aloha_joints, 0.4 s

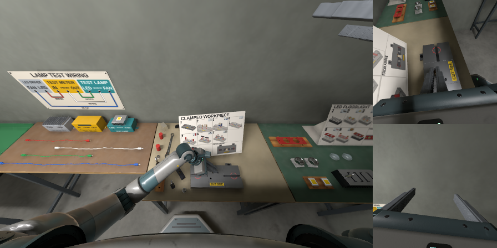R joints 32 78 16 141 66 -62 -118, 523 -373 732, 96 27 -7, 23 -92 -32, 128. L joints 19 8 -52 106 -137 76 -32, 414 -166 82, -1 -66 -76, -100 1 0, 8. Torso joints 929. Base. Head 0 48. Camera 133 -3 792, 67 0 -74, 0 -100 0
[0.337, 0.140, -0.910, 1.855, -2.389, 1.324, -0.554, 0.06, 0.566, 1.366, 0.278, 2.458, 1.157, -1.075, -2.058, 1.00, 0.929, 0.000, 0.000, 0.000, -0.003, 0.838]

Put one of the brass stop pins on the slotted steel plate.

[0.330, 0.147, -0.912, 1.835, -2.385, 1.300, -0.575, 0.00, 0.566, 1.366, 0.278, 2.458, 1.157, -1.075, -2.058, 1.00, 0.929, 0.000, 0.000, 0.000, -0.003, 0.838]
